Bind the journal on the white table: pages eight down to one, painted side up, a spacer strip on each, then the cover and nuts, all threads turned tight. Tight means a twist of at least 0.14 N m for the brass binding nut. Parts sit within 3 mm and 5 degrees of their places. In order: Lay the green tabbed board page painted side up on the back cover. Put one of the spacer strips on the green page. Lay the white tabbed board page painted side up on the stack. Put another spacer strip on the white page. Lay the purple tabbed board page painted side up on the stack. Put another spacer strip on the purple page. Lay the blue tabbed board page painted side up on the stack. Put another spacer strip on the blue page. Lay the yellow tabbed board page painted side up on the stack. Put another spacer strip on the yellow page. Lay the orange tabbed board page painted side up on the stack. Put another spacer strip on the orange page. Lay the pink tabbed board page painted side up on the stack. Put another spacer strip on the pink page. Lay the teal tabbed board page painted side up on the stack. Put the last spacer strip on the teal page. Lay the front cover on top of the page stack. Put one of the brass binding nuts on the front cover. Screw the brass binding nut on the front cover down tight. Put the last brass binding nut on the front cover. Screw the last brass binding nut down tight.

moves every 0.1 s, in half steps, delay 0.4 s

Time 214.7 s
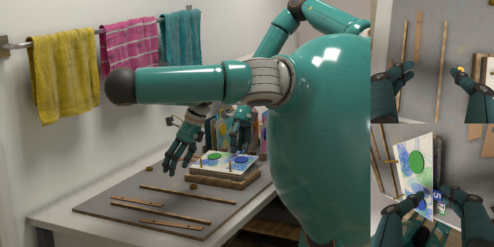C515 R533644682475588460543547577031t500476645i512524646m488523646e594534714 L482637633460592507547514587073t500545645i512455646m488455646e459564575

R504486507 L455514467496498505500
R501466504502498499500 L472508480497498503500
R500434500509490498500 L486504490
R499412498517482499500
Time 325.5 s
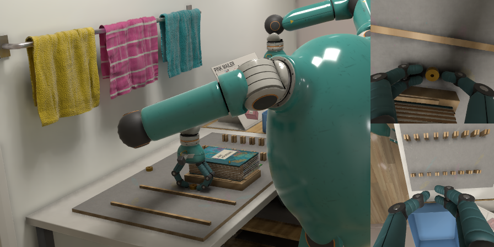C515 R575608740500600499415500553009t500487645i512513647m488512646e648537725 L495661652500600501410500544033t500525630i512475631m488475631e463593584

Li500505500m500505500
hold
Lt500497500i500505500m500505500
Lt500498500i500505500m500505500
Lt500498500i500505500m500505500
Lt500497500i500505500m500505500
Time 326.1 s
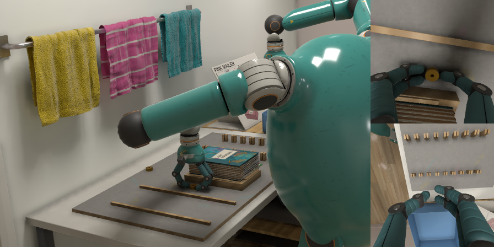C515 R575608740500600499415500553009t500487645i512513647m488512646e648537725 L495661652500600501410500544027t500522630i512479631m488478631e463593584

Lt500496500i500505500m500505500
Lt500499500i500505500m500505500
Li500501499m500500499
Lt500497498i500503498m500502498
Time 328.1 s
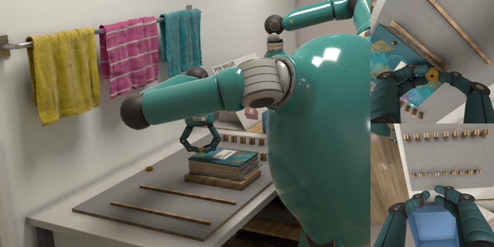C515 R575608740500600499415500553009t500487645i512513647m488512646e648537725 L504635663500600500401500486014t500518629i512486631m488486631e464585599

L500500500
hold
hold
L496506501500490500500
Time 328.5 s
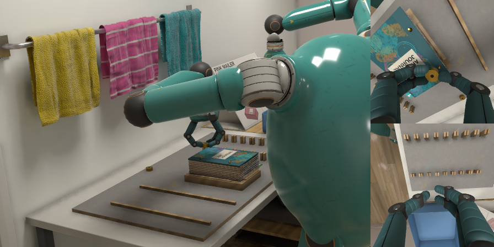C515 R575608740500600499415500553009t500487645i512513647m488512646e648537725 L507633666500600500405500469014t500518629i512486631m488486631e466585604

L492510500499478502500
L486518498499460502500
L482524497500448500500
L484526498502452501500
L488522499502466501500
L494516498500482500500t500494498i500508495
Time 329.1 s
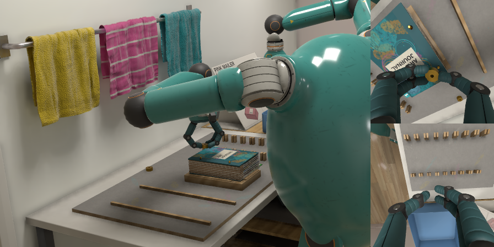C515 R575608740500600499415500553009t500487645i512513647m488512646e648537725 L506634666500600500407500462014t500518629i512486631m488486631e466586604

L498512499
L500510500
L500506500
L500504500
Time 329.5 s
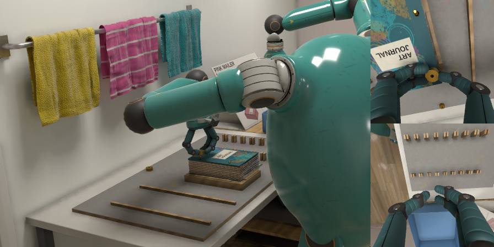C515 R575608740500600499415500553009t500487645i512513647m488512646e648537725 L502639665500600500426500433014t500518629i512486631m488486631e466589601

hold
L500502500
hold
hold
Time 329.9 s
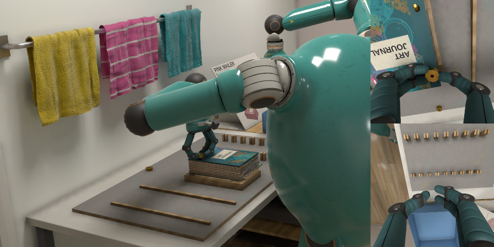C515 R575608740500600499415500553009t500487645i512513647m488512646e648537725 L502641666500600500426500432014t500518629i512486631m488486631e466590601

L500500500500520500500
L500502500500556500500
L500502500500582500500
L500502500500592500500
L500502500498592499500
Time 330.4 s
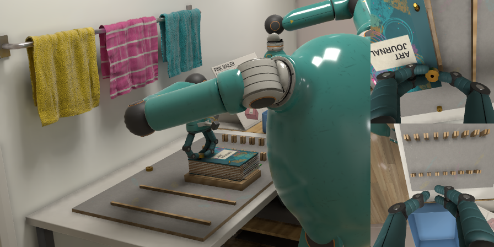C515 R575608740500600499415500553009t500487645i512513647m488512646e648537725 L502641666500600500425500434014t500518629i512486631m488487631e466590601

L498500499498592499500
L498502499500590500500
L498502499500590500500
L498500499500592500500
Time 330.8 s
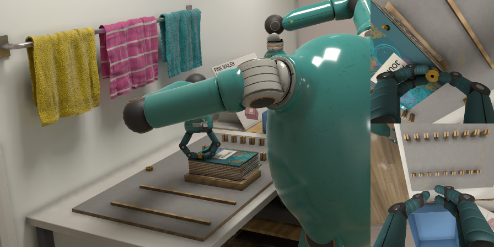C515 R575608740500600499415500553009t500487645i512513647m488512646e648537725 L502641666499600500401500488014t500518629i512487630m488487630e465588601

L498502499498592499500
L498502499498590499500
L498502499500592500500
L498500501500592500500
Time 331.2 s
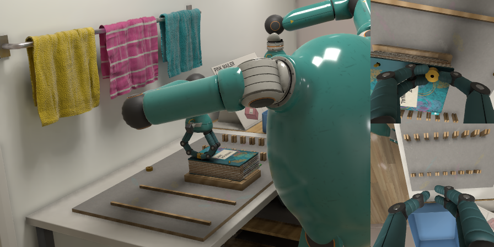C515 R575608740500600499415500553009t500487645i512513647m488512646e648537725 L502641666500600500415499553014t500518629i512486631m488487630e465585601

L498502501500592500500
L498502501501592498500
L498500501501592498500
L498500501500592500500
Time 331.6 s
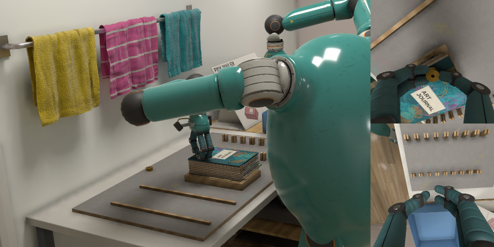C515 R575608740500600499415500553009t500487645i512513647m488512646e648537725 L502641665499600500467500594015t500519630i512487630m488487630e464583601

L499502502500592500500
L499502502501592498500
L499502502501592498500
L499502502501592498500
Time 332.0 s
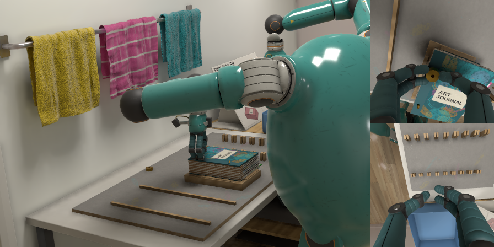C515 R575608740500600499415500553009t500487645i512513647m488512646e648537725 L502641665499600500542500591015t500519630i512487630m488487630e464581601

L499502502500590500500
L500500500500592500500
L500500500501592498500
L500502500499592498500
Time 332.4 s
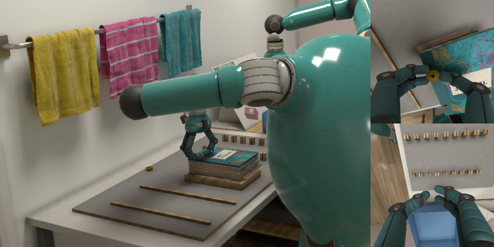C515 R575608740500600499415500553009t500487645i512513647m488512646e648537725 L502641665499600500586500551015t500519630i512487630m488487630e464579602

L500502500499592498500
L502502501500592500500
L500502500500592500500
L501502498499592498500
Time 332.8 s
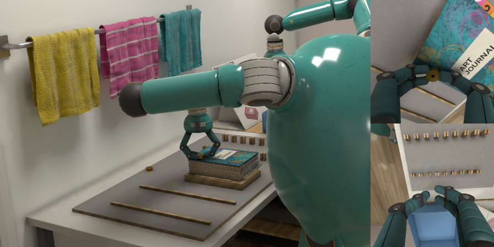C515 R575608740500600499415500553009t500487645i512513647m488512646e648537725 L502641666499600500597501478015t500519630i512487630m488487630e463577602

L501502498499592498500
L501502498498592499500
L501502498498592499500
L501502498498592499500
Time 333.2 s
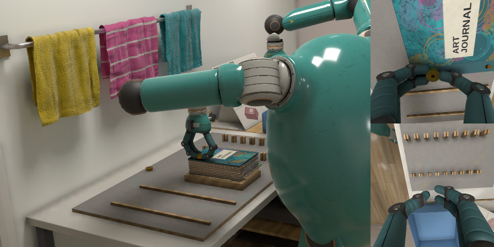C515 R575608740500600499415500553009t500487645i512513647m488512646e648537725 L502641666499600500568501427015t500519630i512487630m488487630e463576602

L501502498499592498500
L499502498500586500500
L499502498500554500500
hold
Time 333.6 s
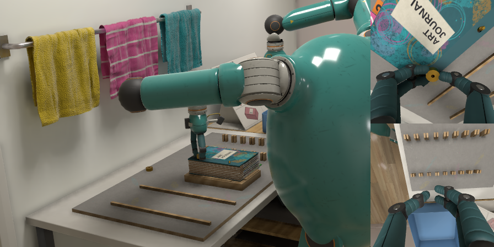C515 R575608740500600499415500553009t500487645i512513647m488512646e648537725 L502641666499600500498500400015t500519630i512486630m488487630e463574603

hold
hold
L499500498
L499498498
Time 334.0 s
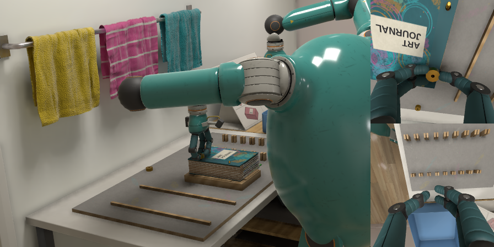C515 R575608740500600499415500553009t500487645i512513647m488512646e648537725 L502641666500600501458501409015t500519630i512486630m488487630e463574602

hold
L500496500
hold
L500498500
Lt500494497i500506497m500505497
L500496500500490500500t500498499i500502499m500502499
L500494500500472500500t500501500i500499500m500499500
L500496500500436500500t500502500i500498500m500498500
L500498500500402500500t500504500i500496500m500496500
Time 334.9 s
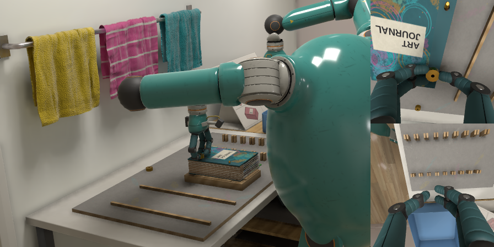C515 R575608740500600499415500553009t500487645i512513647m488512646e648537725 L502641666500600500459500409015t500519630i512486630m488487630e463574602

L500500500500384500500t500505500i500495500m500495500
L500502500500380500500t500505500i500493500m500493500
L500500500499380502500t500501499
L502500501499380502500
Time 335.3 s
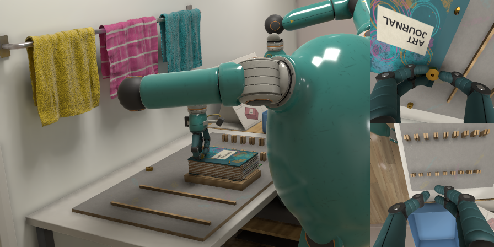C515 R575608740500600500415500553009t500487645i512513647m488512646e648537725 L502640666500600501482500402018t500520630i512485631m488486631e463574602

L502500501500380500500
L500500500500380500500t500499500e501504498
L500500500501382502500
L500500500501380502500
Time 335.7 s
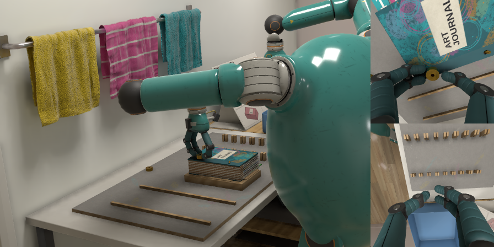C515 R575608740500600499415500553009t500487645i512513647m488512646e648537725 L502640666500600500563500423029t500525630i512479631m488479631e463576602

L500502500500380500500
L500500500500380500500
L499500502500380500500
L500500500501382502500
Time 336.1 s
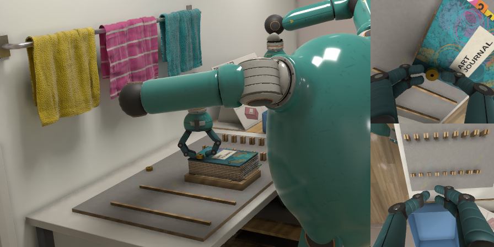C515 R575608740500600500415500553009t500487645i512513647m488512646e648537725 L502640666499600500600501500029t500524629i512478631m488478631e463578602

L500500500499382502500
L502500501500382500500
L500500500502380501500
L500500500499380502500
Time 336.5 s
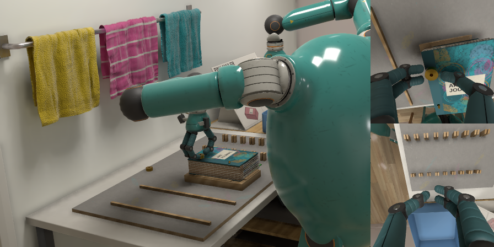C515 R575608740500600499415500553009t500487645i512513647m488512646e647537725 L502640666500600500563500578029t500524629i512478631m488478631e464581601

L500500500499380502500
L500500500500380500500
L500500500502382501500
L501500502502380501500
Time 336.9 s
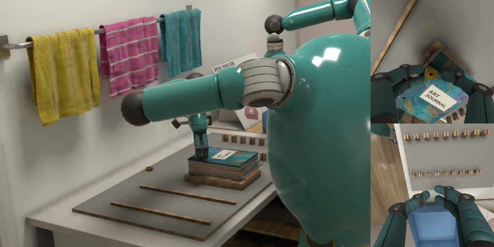C515 R575608740500600499415500553009t500487645i512513647m488512646e648537725 L502640665500600500469500595029t500524629i512478631m488478631e465584601

L502500501500380500500e504512501
L500500500499380502500
L500500500499380502500
L500502500500388500500
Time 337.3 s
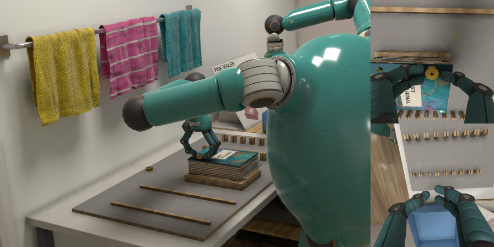C515 R575608740500600499415500553009t500487645i512513647m488512646e648537725 L502640666500600500411500546029t500524629i512478631m488478631e465587601

L500500500500430500500
hold
L500500500500496500500
hold
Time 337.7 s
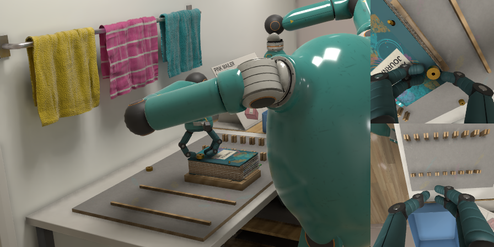C515 R575608740500600499415500553009t500487645i512513647m488512646e648537725 L502640666499600500408499460029t500524629i512478631m488478631e466590601

hold
L499500498t500496500i500504500m500504500
L497498495t500489500i500511500m500511500
Lt500498499i500502499m500502499
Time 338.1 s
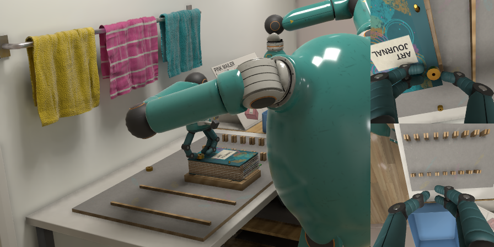C515 R575608740500600499415500553009t500487645i512513647m488512646e648537725 L502640666500600500425500433029t500524629i512478631m488478631e467592601

Lt500497498i500502498m500502498
Lt500496496i500502497m500501497
L500500500500508500500m500503498
L500500500500546500500t500496499m500503500
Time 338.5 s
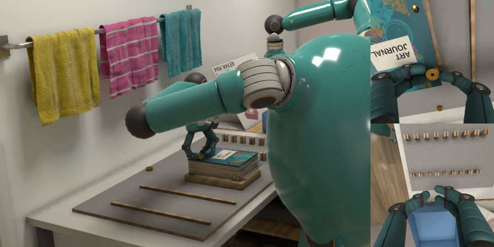C515 R575608740500600499415500553009t500487645i512513647m488512646e648537725 L502640665500600500425500433017t500518630i512484631m488484631e466592600

L500500500500588500500i500503500
L500502500500608500500t500496499
L500502500500612500500t500495498i500504499m500504499
L501502498500614500500i500505498
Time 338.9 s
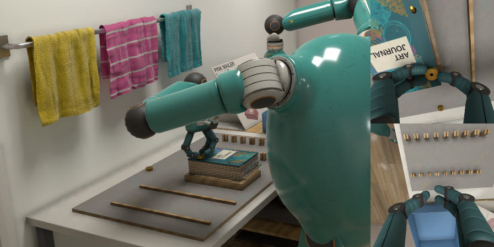C515 R575608740500600499415500553009t500487645i512513647m488512646e648537725 L502640665500600500417500445016t500517628i512483629m488484629e466591600

L501502498498614499500t500494498m500505498
L501502498498612499500i500505498m500506498
L501502498498612499500
L501502498501614498500m500506497
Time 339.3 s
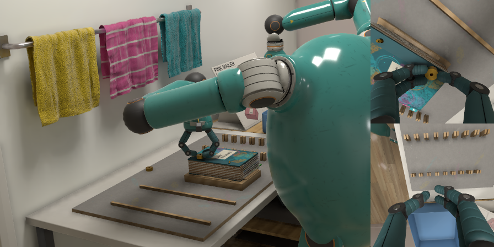C515 R575608740500600499415500553009t500487645i512513647m488512646e648537725 L502640665499600501403499523015t500517628i512484629m488484630e465588600

L499502498501614498500
L499502496500614500500
L499502496498612501500
L499502498498612499500
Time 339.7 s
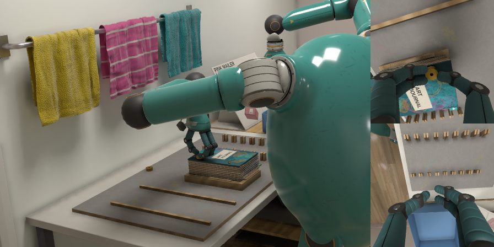C515 R575608740500600499415500553009t500487645i512513647m488512646e647537725 L502640665500600501452499588015t500517628i512485630m488485630e464584600

L499502498500614500500
L499502498500614500500
L498502499500612500500
L496502499498612499500
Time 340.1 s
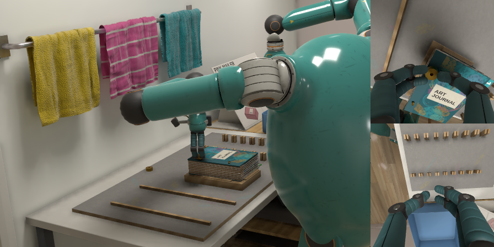C515 R575608740500600499415500553009t500487645i512513647m488512646e647537725 L502640665500600500522500597015t500517628i512485630m488485630e464582600

L496502499500612500500e498482501
L496502499500612500500
L496502499500614500500
L498502499500614500500
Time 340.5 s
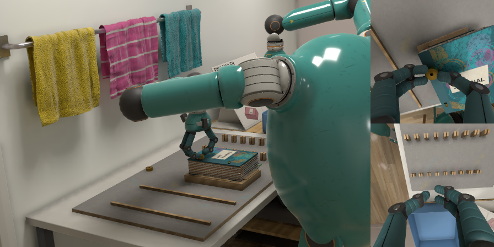C515 R575608740500600499415500553009t500487645i512513647m488512646e648537725 L502640665500600501588500548015t500517628i512485630m488485630e463580601

L498502499500612500500
L498502501498612499500
L498502501498612499500
L498502501500614500500
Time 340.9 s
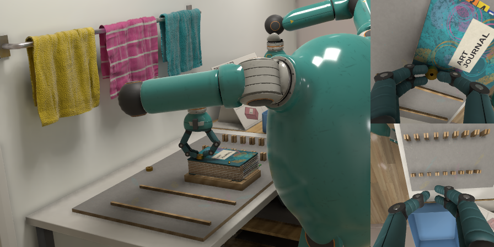C515 R575608740500600499415500553009t500487645i512513647m488512646e648537725 L502640665500600501594500467015t500517628i512485630m488485630e463577601

L498502501500614500500
L498502501501612498500
L498502501501604498500
L499502502500566500500
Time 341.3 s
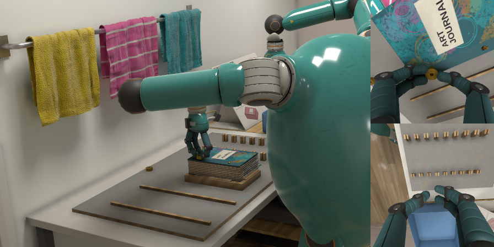C515 R575608740500600499415500553009t500487645i512513647m488512646e647537725 L502640665500600500539500408015t500517628i512485630m488485630e463575601

L499502502500526500500
hold
hold
L499502502500488500500t500495498i500504498m500505497
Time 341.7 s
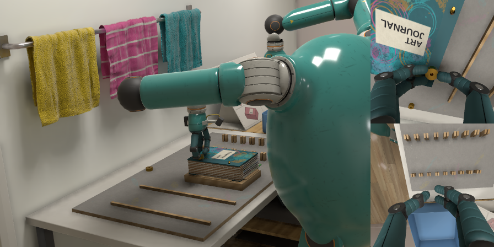C515 R575608740500600499415500553009t500487645i512513647m488512646e647537725 L502640665500600500464500407015t500517628i512485630m488485630e463574601

L499502502500470500500t500498499i500501499m500502499
L499502502502432501500t500501500i500499500m500499500
L499502502501398502500t500502500i500498500m500498500
L499502502499382502500t500504500i500496500m500496500e500504500
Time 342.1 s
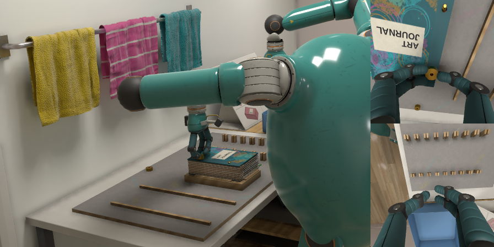C515 R575608740500600499415500553009t500487645i512513647m488512646e647537725 L502640665500600500459500409015t500517628i512485630m488485630e463574601

L499502502500378500500t500505501i500495500m500495500
L499500502502380501500t500505501m500495500
L500500500500380500500i500497501
L500500500500380500500i500498501
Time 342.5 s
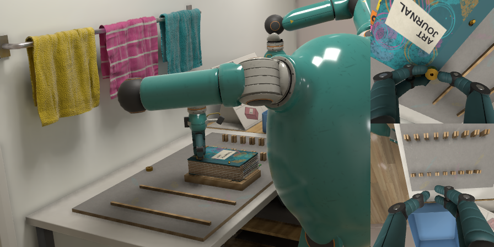C515 R575608740500600499415500553009t500487645i512513647m488512646e648537725 L502640665500600500524500403019t500519628i512483630m488483630e463575601

L500500500499380502500
L500500500499382502500
L502502501500380500500
L500500500502380501500t500499500
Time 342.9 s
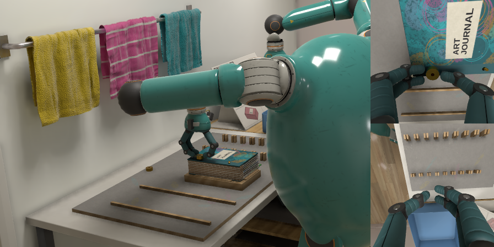C515 R575608740500600499415500553009t500487645i512513647m488512646e648537725 L502640665500600500591500459028t500524629i512479630m488478630e463577601

L500500500501380502500m500500501
L500500500499380502500
L500500500500380500500e500506500
L500500500500382500500
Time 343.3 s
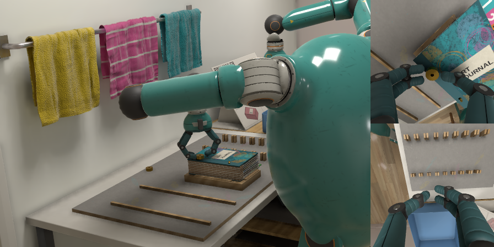C515 R575608740500600499415500553009t500487645i512513647m488512646e648537725 L502641665500600500594500534029t500524629i512478631m488478630e463579601

L500500500500382500500
L502500501500380500500
L502502501500380500500
L500500500499380502500
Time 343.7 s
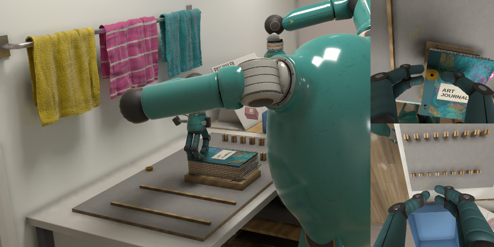C515 R575608740500600499415500553009t500487645i512513647m488512646e647537725 L502640665500600500522500597028t500523629i512478631m488478631e464582600

L500500500499380502500
L500500500500380500500
L500500500502380501500
L500500500499380502500
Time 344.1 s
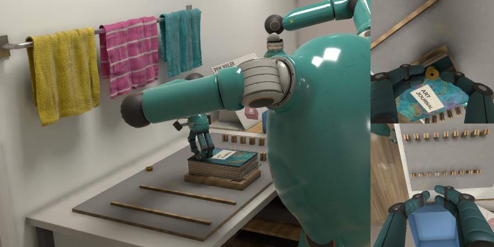C515 R575608740500600499415500553009t500487645i512513647m488512646e648537725 L502640665500600500448500585028t500523629i512478631m488478631e464584600

L500500500500380500500
L499500502500380500500
L500502500500388500500
L502500501500430500500
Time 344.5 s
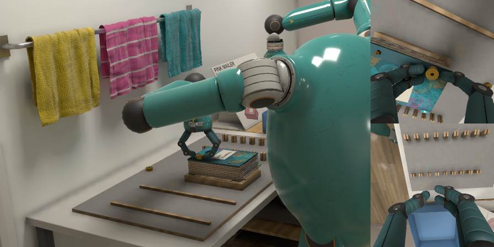C515 R575608740500600499415500553009t500487645i512513647m488512646e648537725 L502640665500600500401500513028t500523629i512478631m488478631e465588600

L501500498500474500500
hold
hold
Lt500496500i500504500m500505500
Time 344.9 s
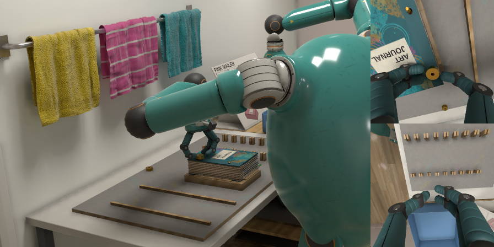C515 R575608740500600499415500553009t500487645i512513647m488512646e648537725 L502641665500600500425500434028t500523629i512478631m488478631e466592600

L499500498t500492500i500508500m500508500
Lt500498499i500502499m500502499
L500500500t500499500i500503500m500503500
Lt500503500i500505500m500505500
L500500500500508500500i500505500m500505500
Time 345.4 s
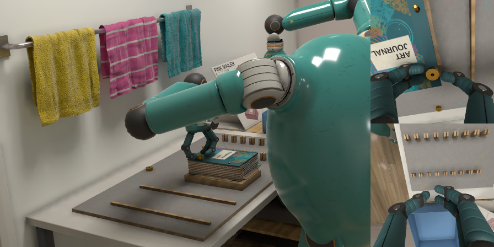C515 R575608740500600499415500553009t500487645i512513647m488512646e648537725 L502640665500600500426500432027t500523629i512479631m488479631e466592600

L500500500500546500500i500505500m500505500
L500500500500588500500t500497499i500501499m500501499
L499502498500608500500t500494498i500503498m500503498
L499502498498612499500t500491496i500505496m500505496
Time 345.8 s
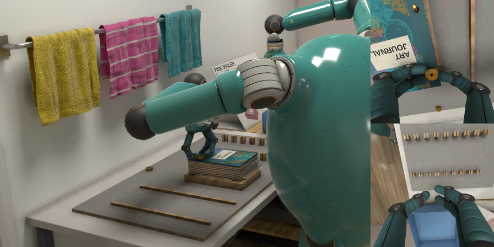C515 R575608740500600499415500553009t500487645i512513647m488512646e648537725 L502640665500600500426500433018t500520629i512485631m488485631e466592599

L499500498498612499500
L499500498500614500500t500492497i500507497m500507497
L499500498500614500500
L499500498500614500500m500508496
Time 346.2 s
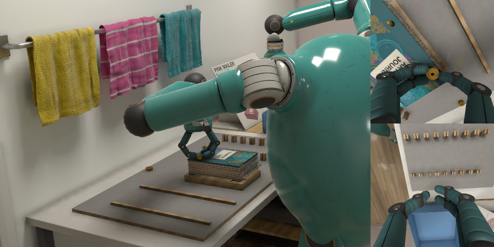C515 R575608740500600499415500553009t500487645i512513647m488512646e648537725 L502640665500600500400500490016t500519629i512485631m488486631e465589600

L499502498498612499500i500508496e496478501
L499502498498612499500
L498502499499614498500
L498502499501614498500
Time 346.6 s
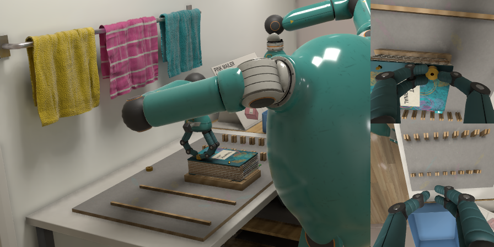C515 R575608740500600499415500553009t500487645i512513647m488512646e648537725 L502640665500600500426500567015t500518629i512485631m488486631e464586600

L498502499500614500500
L498502499500612500500
L498502499500612500500
L498502499500612500500
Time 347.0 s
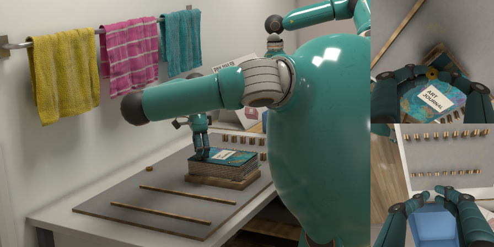C515 R575608740500600499415500553009t500487645i512513647m488512646e647537725 L502640665500600499490500600015t500518629i512485631m488486631e464583600

L498502499498614499500
L498502499499614498500
L498502499499614498500
L498502499500612500500
